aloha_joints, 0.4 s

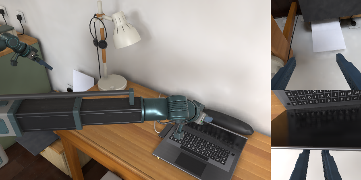R joints 51 144 151 37 -52 -51, 669 -753 196, 76 -18 -62, 23 97 0, 22. L joints -3 4 18 0 -55 0, 609 138 150, 57 -3 -82, 5 100 0, 80. Torso joints 606. Camera 18 -905 773, 65 48 -59, 58 -81 -1
[-0.057, 0.004, 0.018, -0.002, -0.961, 0.005, 1.00, 0.889, 0.144, 0.151, 0.651, -0.902, -0.890, 0.28, 0.606]

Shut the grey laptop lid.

[-0.058, 0.004, 0.018, -0.002, -0.960, 0.006, 1.00, 0.904, 0.143, 0.150, 0.530, -0.998, -0.833, 0.28, 0.606]
